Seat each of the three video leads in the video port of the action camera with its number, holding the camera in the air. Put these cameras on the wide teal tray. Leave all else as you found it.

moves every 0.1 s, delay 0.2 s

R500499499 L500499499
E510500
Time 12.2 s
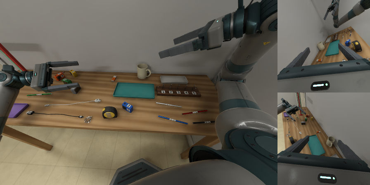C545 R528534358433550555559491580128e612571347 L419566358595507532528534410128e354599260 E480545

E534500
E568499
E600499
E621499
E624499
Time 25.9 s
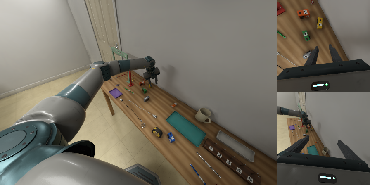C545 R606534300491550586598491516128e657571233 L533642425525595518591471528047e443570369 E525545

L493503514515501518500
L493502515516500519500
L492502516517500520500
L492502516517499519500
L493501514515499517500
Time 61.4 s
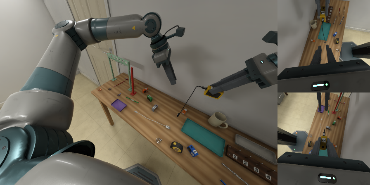C545 R581570331456585528555501584025e651561256 L540573349549586485471500404021e423526366 E525545

R551545492500511499500 L451543525500487501500e452525486
R543551497500511499500 L451543525500486501500e454524484
R533556501501511499500 L451543526500486501500e455523482
R522559506501511499500 L451543526500486501500e456521480
R514561510501511499500 L450543526500486501500
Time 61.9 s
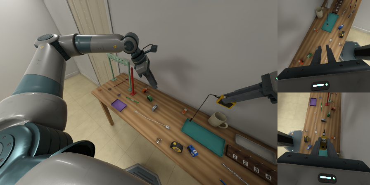C545 R601584327461585534567501574025e657568237 L521590360551586494489500401021e401537361 E525545

R506560515500509499500 L450543525500486501500
R499558519 L451541525500487501500
R492559522 L458536521500489501500
R488562523 L466529518500491501500
R488564518 L478518511500494500500
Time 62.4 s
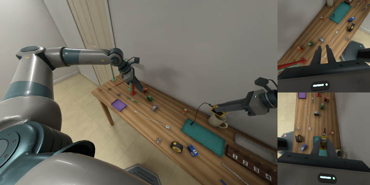C545 R607608332466586539576500565025e656579230 L501608370550587504509499400021e384546352 E525545

R492564510
R501562497
R510560485
R520558473
R526555465
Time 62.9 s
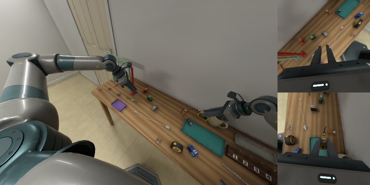C545 R604634339467586539577500564025e651591232 L492616375549587508517499401021e377549346 E525545

R526552465
R522549471
R514543480
R508536489
R503526495
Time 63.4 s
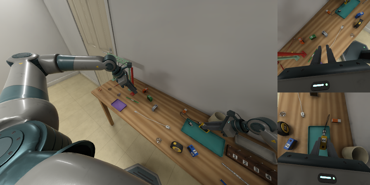C545 R613657328467586540577500564025e651596217 L492616375549587508517499401021e377549347 E525545

R501517498500500500511
R500509498
hold
hold
hold
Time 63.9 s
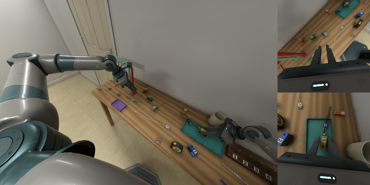C545 R615668325467586540577500564036e649599214 L492616375549587508517499401021e377549347 E525545

hold
R500485499e504492501 L487500504501495500500
R498470500e507486502 L474500509501491500500
R488455504501499500500 L456499515501485500500
R474449508501498500500 L444499518500481500500
R458457513501496501500 L437499521500478500500
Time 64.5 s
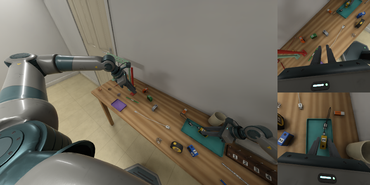C545 R615665325467586540577500564036e650597214 L489616377549587510521500402021e375549345 E525545

R445469518501495501500 L434500523500477500500
R436483521501495501500 L433500523500477501500
R432491522501495501485 L435499523501478501500
R430496522501495501500 L443499519501481501500
R429499521501495502500 L455499514501485500500
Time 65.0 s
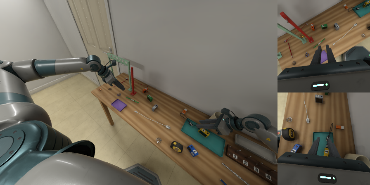C545 R599650331464585539574500567036e650597224 L465616385544587524548500412021e361551330 E525545

R429500521501495502500 L472499508500490500500
R430500520501495501500
R430501520501495501500 L496498501
R430501520501495501500
R430501521501495501500
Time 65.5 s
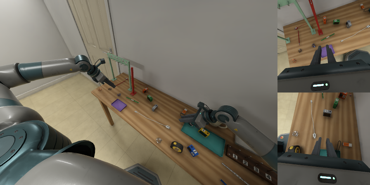C545 R571649340460584537569500572021e641606243 L449616391538587532564500424021e354551320 E525545

R430500521502495501500
R430500520502495501500
R430501520501495501500
R430501520501495501500
R430501520501495501500
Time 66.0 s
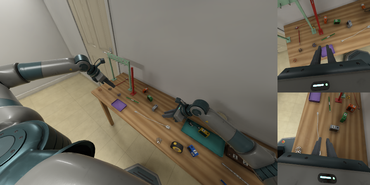C545 R542650348457583536564500577021e625614262 L448616391538587532565500424021e354551319 E525545

R430501521502495502500
R430502521502495502500
R432506522502495501500
R435512523501495501500
R446525526501495501500
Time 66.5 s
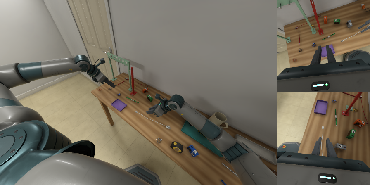C545 R514651357453582533558500582021e606618279 L448616391538587532565500424021e354551319 E525545

R459537527501496501500
R476541524
R489537518
R497525511
hold
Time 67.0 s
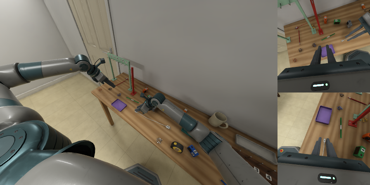C545 R493662368450581530552501585021e587620288 L449616391538587532565500424021e354551319 E525545

hold
hold
hold
hold
hold
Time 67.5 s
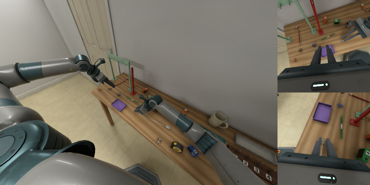C545 R492669371450581531552500585021e584621288 L449616391538587532565500424021e354551319 E525545

L501499498
R502498498 L502499498
hold
hold
R501499499
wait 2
R500504498500498500500
R500510498501497500500
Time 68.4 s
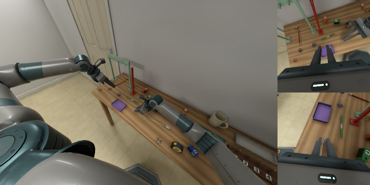C545 R492668371450581531552500585021e584621288 L449616391538587532565500424021e354551320 E525545

R501513497500497500500
R501513497
R501510498500499500500
R501507498
R500504499
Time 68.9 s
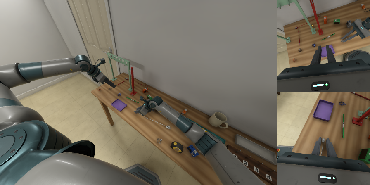C545 R492673370449581529550500587021e584622287 L449616391538587532565500424021e354551320 E525545

R501503499
hold
hold
R501500498500500500479
hold
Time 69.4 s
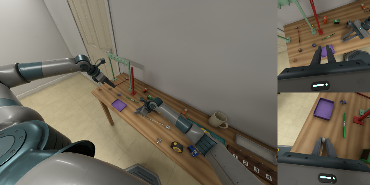C545 R492675370449581529549500587021e584622287 L449616391538587532565500424021e354551320 E525545

hold
hold
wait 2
R500486499
R501471497
R502453489
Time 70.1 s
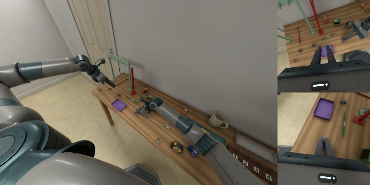C545 R492675370449581529549500587010e584623287 L449616391538587532565500424021e354551320 E525545

R504444479
R508437474501499501500
R512433475501499502500
R514430478
R516429482500500502500
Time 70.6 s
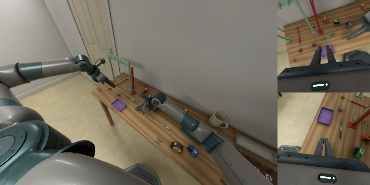C545 R494655365449580530550499587010e589618288 L449616391538587532565500424021e354551320 E525545

R516428485500500502500
R517428487501500503500
R517427488
R517427488501499502500
R516427488501499502500
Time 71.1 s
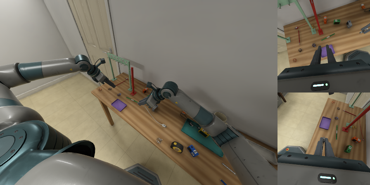C545 R500627358446578531550500587010e599608291 L449616391538587532565500424021e354551320 E525545

R514427489501499502500
R510427492501500502500
R502429497501500502500
R485438507501500502500
R470450517501500502500e468467530
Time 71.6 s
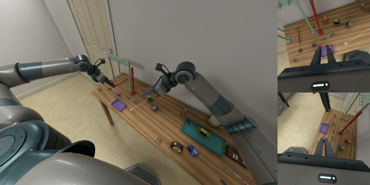C545 R506598355444576532549500587010e606593297 L449616391538587532565500424021e354551320 E525545

R462465521
R465478520501500502500
R477488513
hold
hold
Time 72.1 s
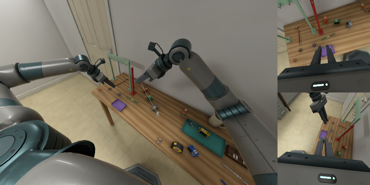C545 R494581362442575532549500587010e596580307 L449616391538587532565500424021e355551319 E525545

hold
hold
hold
hold
hold
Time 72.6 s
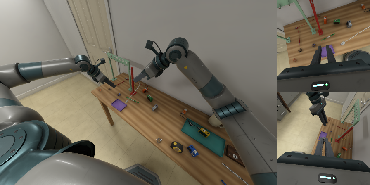C545 R493580363442574533549500587010e593579309 L449616391538587532565500424021e354551320 E525545

B500498496
B500493483
B500486466
B500479450
B500475441
